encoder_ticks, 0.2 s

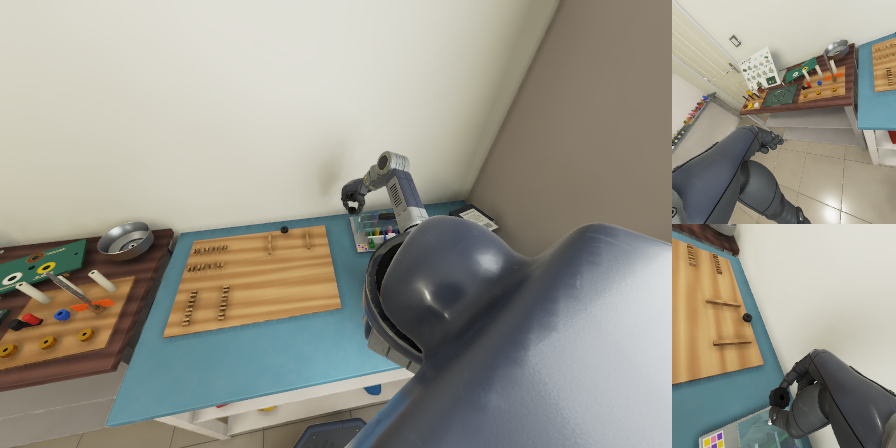R joints 80 52 -41 64 57 -78 -42, 435 -607 141, 0 0 -100, 100 0 0, 14, tips 16 27 124, 15 66 125, 7 45 63, -10 43 56, -22 42 51. L joints 93 76 -44 115 85 -101 13, 354 394 374, 0 0 -100, -100 0 0, 96, tips 15 12 123, 21 -106 124, 4 -106 125, -13 -107 122, -28 -104 102. Torso joints 577. Base. Head -52 44. Camera 83 -65 693, 44 -57 -70, -79 -62 0
2964,2638,1585,2781,2693,1162,1569,14,16,27,124,15,66,125,7,45,63,-10,43,56,-22,42,51,3105,2918,1546,3358,3019,894,2202,96,15,12,123,21,-106,124,4,-106,125,-13,-107,122,-28,-104,102,577,0,0,2048,1458,2549

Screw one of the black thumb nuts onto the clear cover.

2970,2650,1599,2714,2707,1179,1503,0,17,38,122,16,56,123,7,45,63,-11,42,56,-21,41,51,3105,2918,1546,3358,3019,894,2201,96,15,12,123,21,-106,124,4,-106,125,-13,-107,122,-28,-104,102,577,0,0,2048,1458,2549
